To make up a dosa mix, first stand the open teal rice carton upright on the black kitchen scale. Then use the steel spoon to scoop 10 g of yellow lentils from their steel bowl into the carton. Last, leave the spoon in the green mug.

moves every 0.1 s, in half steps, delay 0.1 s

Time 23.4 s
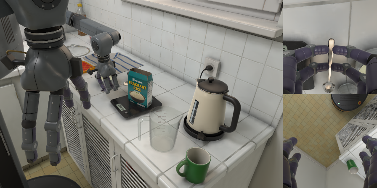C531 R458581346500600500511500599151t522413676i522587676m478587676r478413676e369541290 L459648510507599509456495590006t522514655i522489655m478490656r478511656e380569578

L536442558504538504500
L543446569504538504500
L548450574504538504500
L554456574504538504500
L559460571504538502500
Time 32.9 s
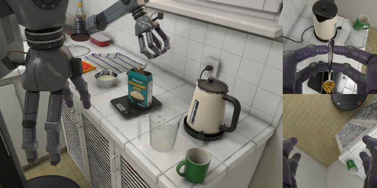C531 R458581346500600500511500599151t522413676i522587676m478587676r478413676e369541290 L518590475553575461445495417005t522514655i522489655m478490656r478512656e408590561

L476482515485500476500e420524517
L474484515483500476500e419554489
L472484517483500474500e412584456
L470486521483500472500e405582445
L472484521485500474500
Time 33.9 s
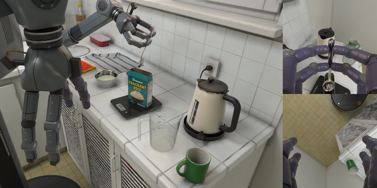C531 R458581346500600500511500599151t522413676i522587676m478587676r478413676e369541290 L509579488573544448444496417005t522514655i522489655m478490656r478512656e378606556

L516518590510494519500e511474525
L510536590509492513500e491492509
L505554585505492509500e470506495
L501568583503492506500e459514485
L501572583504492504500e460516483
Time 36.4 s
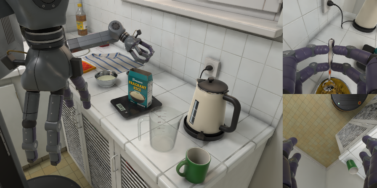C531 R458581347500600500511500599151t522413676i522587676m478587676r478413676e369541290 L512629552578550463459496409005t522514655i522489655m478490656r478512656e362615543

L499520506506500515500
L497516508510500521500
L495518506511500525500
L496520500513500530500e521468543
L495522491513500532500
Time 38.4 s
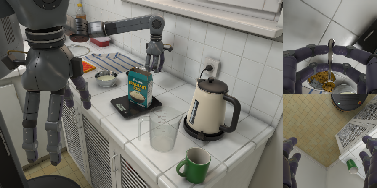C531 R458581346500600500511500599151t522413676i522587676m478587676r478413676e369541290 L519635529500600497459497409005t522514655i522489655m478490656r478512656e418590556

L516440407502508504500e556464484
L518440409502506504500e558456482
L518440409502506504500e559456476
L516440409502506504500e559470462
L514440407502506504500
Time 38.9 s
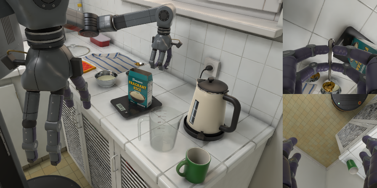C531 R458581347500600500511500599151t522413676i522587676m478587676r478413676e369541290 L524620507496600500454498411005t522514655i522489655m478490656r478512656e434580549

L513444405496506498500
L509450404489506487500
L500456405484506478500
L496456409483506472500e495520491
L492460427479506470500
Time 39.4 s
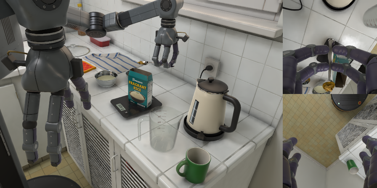C531 R458581346500600500511500599151t522413676i522587676m478587676r478413676e369541290 L526606481506600492449497414005t522514655i522489655m478490656r478512656e440580541

L487462456479504470500
L485464486477502469500
L481466506477500467500
L478470518477500467500
L476470519477500469500e419514559
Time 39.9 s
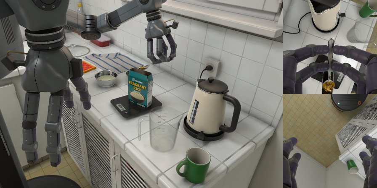C531 R458581346500600500511500599151t522413676i522587676m478587676r478413676e369541290 L523595473538588472446497416005t522514655i522489655m478490656r478512656e426585553

L474472517479500472500e418510553
L474476515481500472500e416504549
L476478515483502474500
L476482515485502476500
L478484514486500478500e425510522
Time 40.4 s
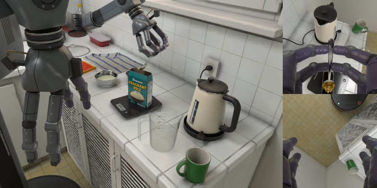C531 R458581346500600500511500599151t522413676i522587676m478587676r478413676e369541290 L517587477558569458444496417005t522514655i522489655m478490656r478512656e403586566

L476486513486500478500e428542496
L474486515485500476500e421576471
L472488517483500476500e414582458
L474486519485500476500e418564459
L476484517486500478500
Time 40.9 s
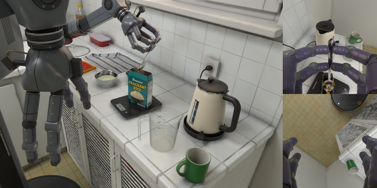C531 R458581346500600500511500599151t522413676i522587676m478587676r478413676e369541290 L511583480570550449443496418005t522514655i522489655m478490656r478512656e381602560

L485482523493498489500
L499482530500498502500
L512488552507496511500
L520498577512494519500
L516512590512494519500
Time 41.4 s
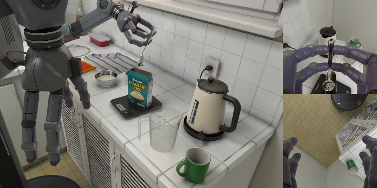C531 R458581346500600500511500599151t522413676i522587676m478587676r478413676e369541290 L510580493572551452446496416005t522514655i522489655m478490656r478512656e379600562

L510528592508494515500
L502550589505492509500t500497498i500504498m500504498
L501564585504492504500e460522481
L499572582504492504500e458524477
L499572580502492504500
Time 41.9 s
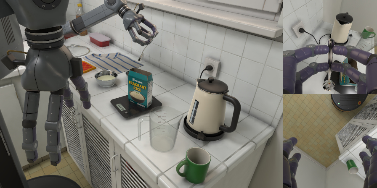C531 R458581346500600500511500599151t522413676i522587676m478587676r478413676e369541290 L511593518570558459452496413005t522514655i522489655m478490656r478512656e371602560

L499572582502492504500
L499572582504494504500
L499572582504494502500
L499570582502492502500
L498560570502492502500
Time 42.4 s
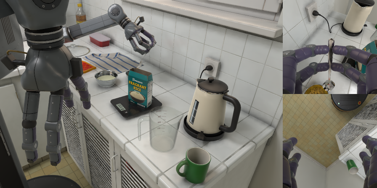C531 R458581346500600500511500599151t522413676i522587676m478587676r478413676e369541290 L511612538570561463456496410005t522514655i522489655m478490656r478512656e364605556

L500544552502494502500
L499526530e499506494
L499510510
hold
hold
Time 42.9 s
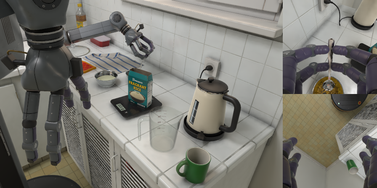C531 R458581346500600500511500599151t522413676i522587676m478587676r478413676e369541290 L511620548571562466459496409005t522514655i522489655m478490656r478512656e363606555

hold
hold
L500508500498500496500
L500520500497500490500
L500532500494500485500
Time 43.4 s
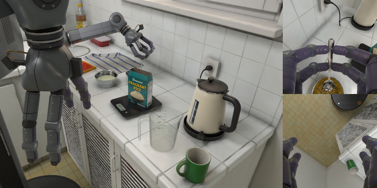C531 R458581346500600500511500599151t522413676i522587676m478587676r478413676e369541290 L511622548573559465459497409005t522514655i522489655m478490656r478512656e362608553

L502538500492500483500
L502538498493500487500
L502534498
L498526502502500500500
L492518503505500507500
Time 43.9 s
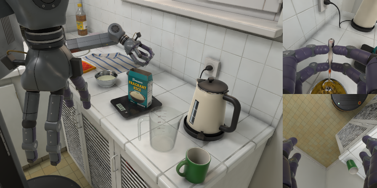C531 R458581346500600500511500599151t522413676i522587676m478587676r478413676e369541290 L511631548577552463459497409005t522514655i522489655m478490656r478512656e359613545

L487514505507500513500
L485512506506500517500
L487514507508500521500
L489516505509500525500e514474534
L496520504511500527500e524470537
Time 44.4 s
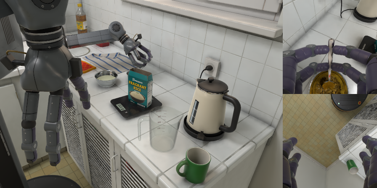C531 R458581346500600500511500599151t522413676i522587676m478587676r478413676e369541290 L508635549567566467459496409005t522514655i522489655m478490656r478512656e360607553

L500524500513500530500
L506528497515500532500
L515530494514500534500
L519532492514500534500
L519532492514500534500
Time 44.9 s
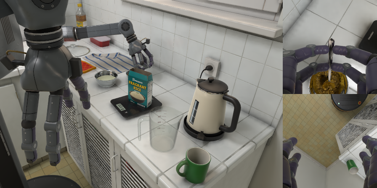C531 R458581346500600500511500599151t522413676i522587676m478587676r478413676e369541290 L510643548544587477460496408005t522514655i522489655m478490656r478512656e375596565

L515528494514500534500
L511518495515500532500e578474509
L513504495513500530500
L517492494511500527500e578492487
L522482486511500525500e580506471
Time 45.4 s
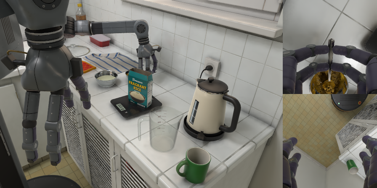C531 R458581347500600500511500599151t522413676i522587676m478587676r478413676e369541290 L513648548516598489462496408005t522514655i522489655m478490656r478512656e397589566

L523474472511502525500e583510461
L526460451510504521500e580494469
L522448428507506513500
L518442413505506507500
L516440407504506504500
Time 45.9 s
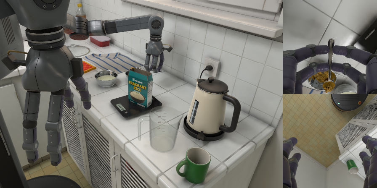C531 R458581346500600500511500599151t522413676i522587676m478587676r478413676e369541290 L518637533500600497459497409005t522514655i522489655m478490656r478512656e416589558

L518440407502506504500e557480474
L518442407502506504500e558462482
L518442409502506504500e559456480
L516442409502506504500e560470466
L516442409502506504500
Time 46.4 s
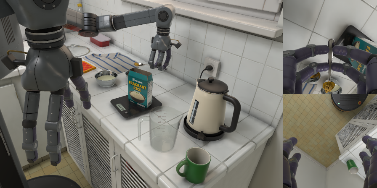C531 R458581347500600500511500599151t522413676i522587676m478587676r478413676e369541290 L523619506496600500454498411005t522514655i522489655m478490656r478512656e432581551

L516442407500508504500
L513444405494508495500
L507452404490506485500i500504497m500504497r500497499
L500458407485504476500e502516484
L496458411481506472500e491524491
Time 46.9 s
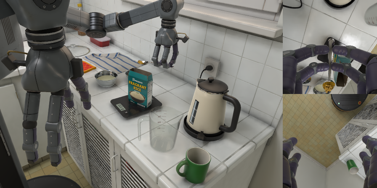C531 R458581346500600500511500599151t522413676i522587676m478587676r478413676e369541290 L526607482505600494449497414005t522514655i522489655m478490656r478512656e440580541

L489462432479506470500
L488464464479502470500
L485466492477500469500
L481466510477502467500
L478468518477500467500
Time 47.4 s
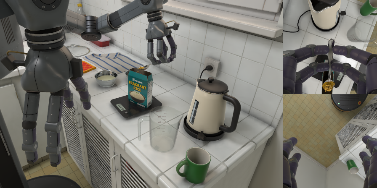C531 R458581346500600500511500599151t522413676i522587676m478587676r478413676e369541290 L523597472533591475445497416005t522514655i522489655m478490656r478512656e429585550

L476470517477500469500e419516555
L474474517479500472500e416514551
L474476517481500472500e416506547
L476478515483502474500e417504541
L476480515485502476500e420512527
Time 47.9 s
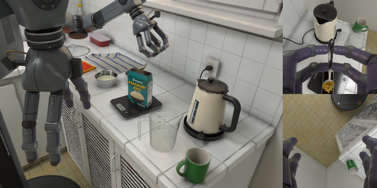C531 R458581346500600500511500599151t522413676i522587676m478587676r478413676e369541290 L517588477557570458444496417005t522514655i522489655m478490656r478512656e407588563

L476482515484500478500e425536504
L474484513484500478500e422568477
L472486517483500474500e412580462
L470486521483500474500e404568461
L474486519485500476500
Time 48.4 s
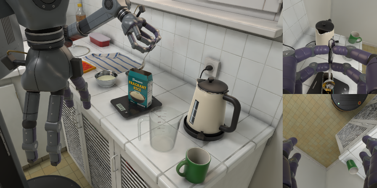C531 R458581346500600500511500599151t522413676i522587676m478587676r478413676e369541290 L510583481571548448443496418005t522514655i522489655m478490656r478512656e384603558

L482482518490498483500i500503499
L495484528496498496500
L506486541503498506500
L515494566510496515500
L517502584512494519500
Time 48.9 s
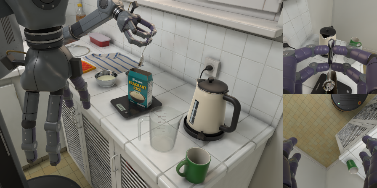C531 R458581346500600500511500599151t522413676i522587676m478587676r478413676e369541290 L510580494571550451445497416005t522514655i522489655m478490656r478512656e378603558

L512520592510492517500
L506540589509492513500e485496504
L501558585505494509500
L499566580502494504500
L499570580502492504500
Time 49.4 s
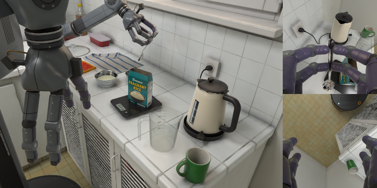C531 R458581346500600500511500599151t522413676i522587676m478587676r478413676e369541290 L511591515569558457450496413005t522514655i522489655m478490656r478512656e373603559

L499572582504492504500
L499572584504492502500
L499572582502492502500
L497570582502492504500e480514484
L498566576502494504500
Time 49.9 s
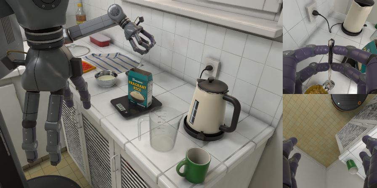C531 R458581346500600500511500599151t522413676i522587676m478587676r478413676e369541290 L511611538570561463456496410005t522514655i522489655m478490656r478512656e365606555

L499554562502494502500
L499536544
L498518522
L500504504502498502500
L500500498
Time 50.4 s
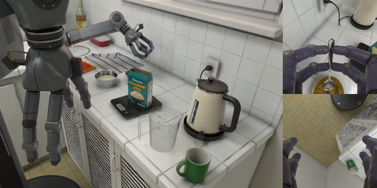C531 R458581347500600500511500599151t522413676i522587676m478587676r478413676e369541290 L510620549570562465459496409005t522514655i522489655m478490656r478512656e364607554

hold
L498502498500500498500
L495508493499500494500
L491516489495502491500
L488528485493504487500r500496498
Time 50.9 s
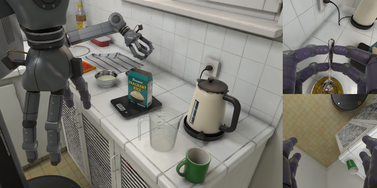C531 R458581347500600500511500599151t522413676i522587676m478587676r478413676e369541290 L510622547572559464458496409005t522514655i522489655m478490656r478512656e361609551

L484536482492504483500
L489538489493502487500
L494534497497500494500
L496528500500500502500
R500500500 L494524497503500510500
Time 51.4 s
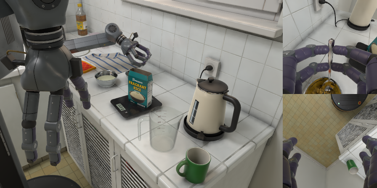C531 R458581346500600500511500599151t522413676i522587676m478587676r478413676e369541290 L507631544575553461456495410005t522514655i522489655m478490656r478512656e356614543

L494516495508500517500
L492516495510500523500e510478533
L494520499511500527500
L501522506513500530500
L509524513513500530500
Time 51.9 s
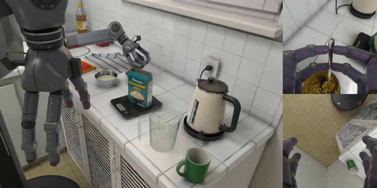C531 R458581346500600500511500599151t522413676i522587676m478587676r478413676e369541290 L506637545561573467458495410005t522514655i522489655m478490655r478512656e361608553

L514526518513500532500
L519528514513502532500
L521530508515500532500
L520530502514500534500e577462531
L518528500514500534500e580466521
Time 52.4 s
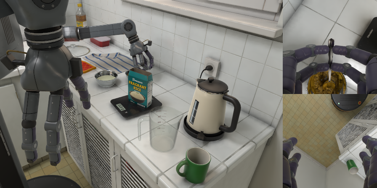C531 R458581346500600500511500599151t522413676i522587676m478587676r478413676e369541290 L510646547534591478459493409005t522513655i522489655m478490655r478512656e379596564

L514518498515500532500e579468513
L512508497515500530500e576472504
L515496494513500528500e577480494
L519486490511500527500e579492481
L523476478511502523500e578500472
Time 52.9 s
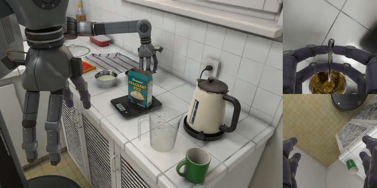C531 R458581346500600500511500599151t522413676i522587676m478587676r478413676e369541290 L513647547510599488461493408005t522514655i522489655m478490656r478512656e401590564

L525466458510502519500e574500470
L523454440506504515500e566498469
L519446422505506509500e558498468
L518442411503506506500e552496470
L518442407502506504500e555480478
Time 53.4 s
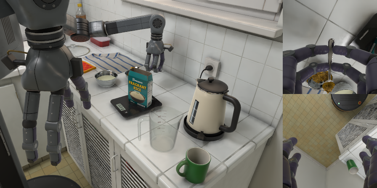C531 R458581346500600500511500599151t522413676i522587676m478587676r478413676e369541290 L519633527497600494458494410005t522514655i522489655m478490656r478512656e418590556

L518442409502506504500e556460486
L518442411502506504500e556452488
L518442411502506504500e559452480
L516442411502506504500e558468466
L516442411500506502500
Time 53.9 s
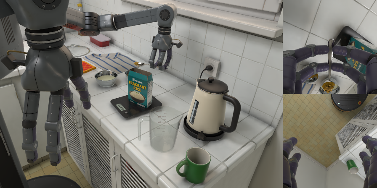C531 R458581346500600500511500599151t522413676i522587676m478587676r478413676e369541290 L523618503493600497453494412005t522514655i522489655m478490656r478512656e433579550

L514446409498506500500
L512450407493506493500
L504456406488506483500
L498458411483506474500
L493460419481506470500e486524500
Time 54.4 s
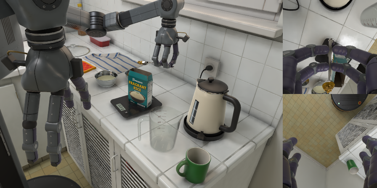C531 R458581346500600500511500599151t522413676i522587676m478587676r478413676e369541290 L526605478507599488447494415005t522514655i522489655m478490656r478512656e440579542

L490462441479504470500
L487466472479502470500
L484466500479502470500
L480468514477502469500
L478470518477500469500
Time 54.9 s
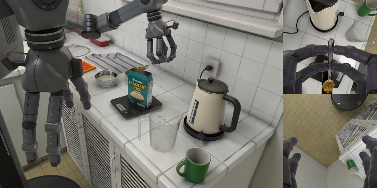C531 R458581346500600500511500599151t522413676i522587676m478587676r478413676e369541290 L523595473535589469444494418005t522514655i522489655m478490656r478512656e428584552

L474472519477500469500e417510557
L474474517479500472500e414508553
L476478515483500474500
L478478514485502476500
L478482514485502476500
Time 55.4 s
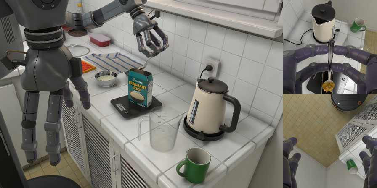C531 R458581346500600500511500599151t522413676i522587676m478587676r478413676e369541290 L517588476556570456442494419005t522514655i522489655m478490656r478512656e406585565

L478484514484500478500e426528510
L476486513486500478500e430562482
L472488517485500476500e420582463
L470488519483500474500e408576460
L474490519484500478500e417556465
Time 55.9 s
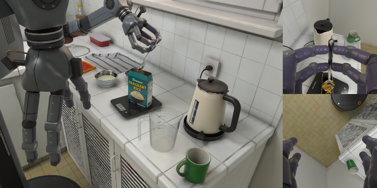C531 R458581346500600500511500599151t522413676i522587676m478587676r478413676e369541290 L511584480568551447441495420005t522514655i522489655m478490656r478512656e384600561

L478492516488500483500
L489498509493500489500
L498500502
hold
hold
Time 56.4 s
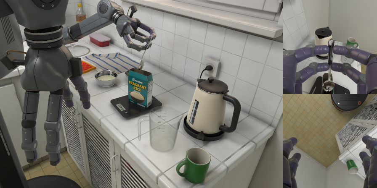C531 R458581346500600500511500599151t522413676i522587676m478587676r478413676e369541290 L508582482572542444440496420005t522514655i522489655m478490656r478512656e375605557

hold
hold
L500488498502498500500
L505478491
L518474468500496502500
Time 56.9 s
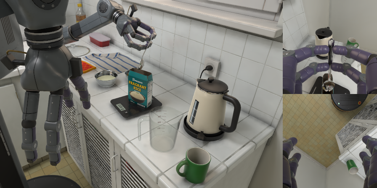C531 R458581346500600500511500599151t522413676i522587676m478587676r478413676e369541290 L509580481572542445441496419005t522514655i522489655m478490656r478512656e377604558

L530478447500494502500
L538488432502494502500
L541502424502494502500e583462513
L543508422500492502500
L543510422500492502500
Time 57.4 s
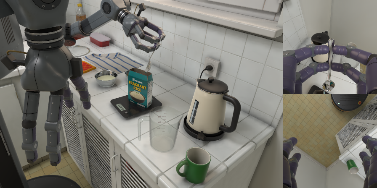C531 R458581346500600500511500599151t522413676i522587676m478587676r478413676e369540290 L520579462575545451447495415005t522514655i522489655m478490655r478512656e399597560

L545510417502492502500
L548508409502490502500e591530422
L551508401502490502500e587530407
L551510399502490502500e581522402
L551510401502490502500e573514403
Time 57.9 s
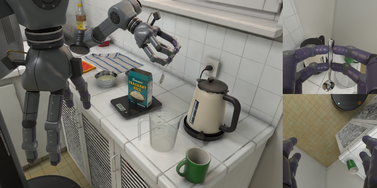C531 R458581346500600500511500599151t522413676i522587676m478587676r478413676e369541290 L534582437578547459455496411005t522513655i522489655m478490656r478512656e422603539

L549510403500492504500e567508403
L551508403500492502500e561500402
L551510403502490502500e555492401
L551510401502490502500e560470416
L549510399502490502500e569442437
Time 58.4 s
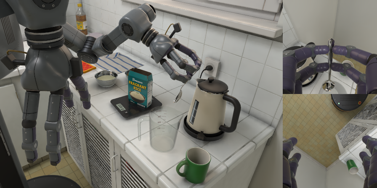C531 R458581346500600500511500599151t522413676i522587676m478587676r478413676e369541290 L548585411580550466463496407005t522513655i522489655m478490656r478512656e439601513

L549510403502490502500e572424446
L549512407500492504500e564420445
L546520413500492504500e555420444
L539536422e544426451
L529550435500498500500e531438459
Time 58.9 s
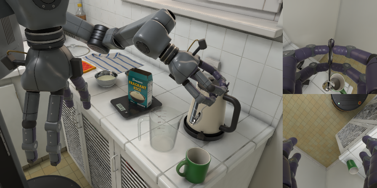C531 R458581346500600500511500599151t522413676i522587676m478587676r478413676e369541290 L560590389581552473470496405005t522514655i522489655m478490656r478512656e456580498

L522560448e520454466
L515560459e513466469
L509546471e510472479
L504526482e508478487
L501512492e505488492
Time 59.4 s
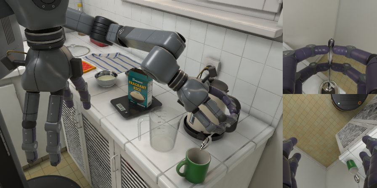C531 R458581346500600500511500599151t522413676i522587676m478587676r478413676e369541290 L564603379581552473471496404005t522514655i522489655m478490655r478512656e459571491

hold
hold
hold
L498512502
L498526504e502496504
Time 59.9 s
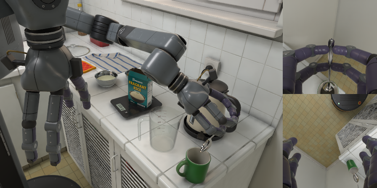C531 R458581346500600500511500599151t522413676i522587676m478587676r478413676e369541290 L564606379581552473471495405005t522514655i522489655m478490655r478512656e459570491

L491542505e505486507
L487552507e507480509
L485558506e508480505
L489554505e504490500
L492550503e498506498
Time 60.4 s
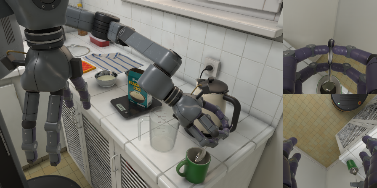C531 R458581346500600500511500599151t522413676i522587676m478587676r478413676e369541290 L562618381581552473471496405005t522513655i522489655m478490655r478512656e461567493

L492548503
L492544501
L494540501e499504494
L496530502e503492492
L498516502e505490492
